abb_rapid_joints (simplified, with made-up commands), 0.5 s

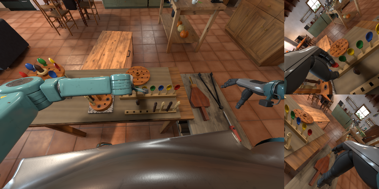R joints -37 45 50 130 62 -73 2, 295 -469 267, 0 0 -100, 100 0 0, 96, tips 15 -12 123, 21 106 124, 4 106 125. L joints 69 20 -91 113 27 -91 90, 423 16 220, 2 0 -100, -100 5 -2, 29, tips 15 -25 124, 21 -68 125, 4 -69 125. Torso joints 421. Base. Camera 103 -9 682, 52 -7 -85, -13 -99 0
T_ROB_R: MoveAbsJ [-37.2,44.6,50.1,130.2,62.2,-73.4,2.1], v10, fine, tool0;
T_ROB_R: g_MoveTo 96.0;
T_ROB_R: Set_thumb [15.0,-12.0,123.1];
T_ROB_R: Set_index [21.2,105.6,124.3];
T_ROB_R: Set_middle [4.1,106.3,125.3];
T_ROB_L: MoveAbsJ [68.8,19.7,-90.7,113.4,27.4,-91.4,90.0], v10, fine, tool0;
T_ROB_L: g_MoveTo 28.9;
T_ROB_L: Set_thumb [14.9,-24.7,124.1];
T_ROB_L: Set_index [20.9,-68.4,125.0];
T_ROB_L: Set_middle [3.6,-68.8,125.3];
Set_torso [420.9];
Set_base [0.0,0.0,0.0];

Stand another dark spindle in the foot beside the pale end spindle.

T_ROB_R: MoveAbsJ [-37.2,44.5,50.0,130.1,62.1,-73.3,1.9], v10, fine, tool0;
T_ROB_L: MoveAbsJ [65.7,3.7,-96.4,104.1,24.3,-86.6,86.6], v300, fine, tool0;
T_ROB_L: g_MoveTo 29.3;
T_ROB_L: Set_thumb [15.0,-24.8,124.1];
T_ROB_L: Set_index [20.9,-68.5,124.9];
T_ROB_L: Set_middle [3.6,-68.8,125.2];
